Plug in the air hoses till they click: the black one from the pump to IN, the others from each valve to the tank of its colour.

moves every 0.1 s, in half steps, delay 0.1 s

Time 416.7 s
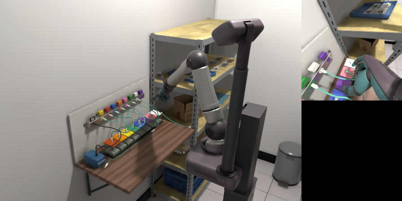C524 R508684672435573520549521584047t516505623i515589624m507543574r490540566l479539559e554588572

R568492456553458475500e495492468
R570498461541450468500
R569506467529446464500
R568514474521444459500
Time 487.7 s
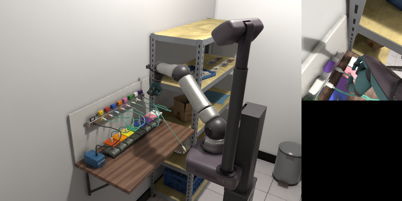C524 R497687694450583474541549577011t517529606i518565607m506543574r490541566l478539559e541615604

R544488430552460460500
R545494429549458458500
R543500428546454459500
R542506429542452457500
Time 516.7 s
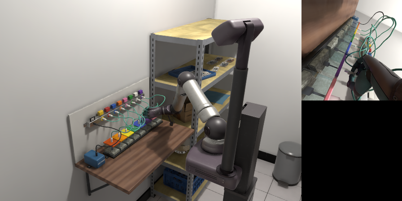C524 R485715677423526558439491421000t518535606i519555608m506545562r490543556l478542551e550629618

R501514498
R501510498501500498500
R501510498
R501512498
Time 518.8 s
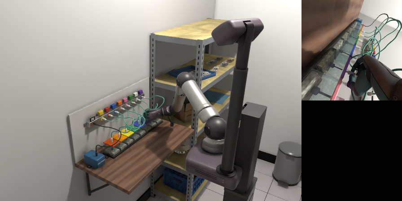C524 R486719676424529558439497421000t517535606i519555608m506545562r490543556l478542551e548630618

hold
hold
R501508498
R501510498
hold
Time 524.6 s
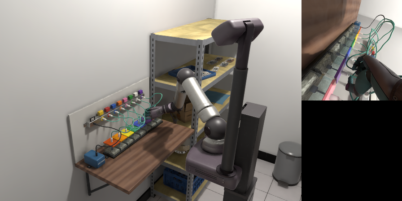C524 R491716673427538557438499421011t518529606i518565607m506544575r490540566l479539560e548623614

R553496459l500500499
R556498458m499500500
R556498458r499500500
R556500458m500500499
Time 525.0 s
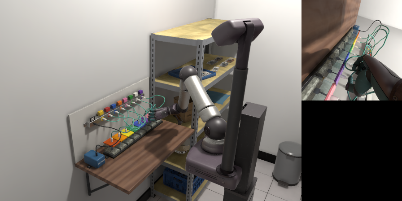C524 R498715667427538557438499421011t518529606i518565607m506544575r491541566l479539559e552619613

R551500462
R542498466i499500500
R529498477
hold
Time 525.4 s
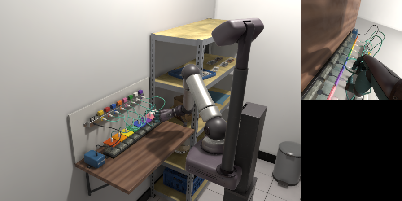C524 R506715661427538557438499421011t518529606i518565607m506544574r490541566l479539559e555617612

hold
hold
hold
hold
R515496485t499494500i499506500
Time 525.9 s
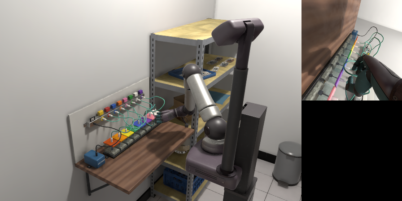C524 R508716660427538557438499421011t518529606i517565607m506544574r490541566l479539559e555616612

R532492472t498489502i499512500
R555488455t498489502
R572486442t498494500i499506500
R580484435t500498499
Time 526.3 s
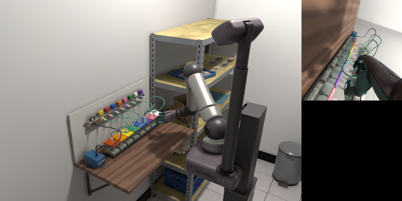C524 R513715656427538557438499421027t516518608i516576608m506544574r490541566l479539559e557614611

R585482431
R588482430
R585482431
R576486437
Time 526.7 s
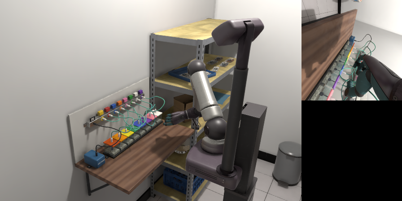C524 R526712646427538557438499421028t516517607i516577608m506544574r490541566l479539559e562610609

R562488447
R543492464
hold
hold
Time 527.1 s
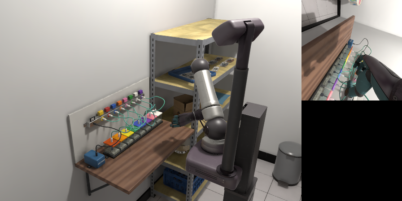C524 R535711639427538557438499421028t516517607i516577608m506544574r490541566l479539559e566607608

hold
hold
R501498498
hold
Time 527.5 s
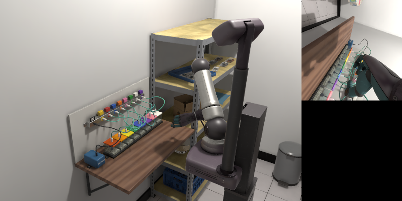C524 R536710638427538557438499421028t516517607i516577608m506544574r490541566l479539559e566607608

hold
hold
hold
hold
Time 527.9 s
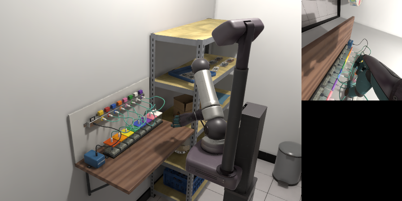C524 R536710638427538557438499421028t516517607i516577608m506544574r490541566l479539559e566607608

done
